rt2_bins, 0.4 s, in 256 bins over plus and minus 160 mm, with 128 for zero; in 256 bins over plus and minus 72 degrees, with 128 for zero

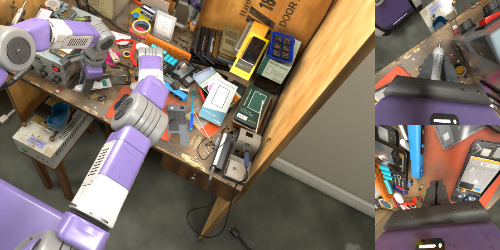R 664 -30 47, 25 7 -97, -94 -23 -26, 7. L 562 159 42, -20 17 -96, 68 73 -1, 26. Camera -8 -312 1039, 52 9 -85, 43 -89 17

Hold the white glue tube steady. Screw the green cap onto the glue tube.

0 111 115 157 136 115 141 241 116 96 154 128 140 165 191
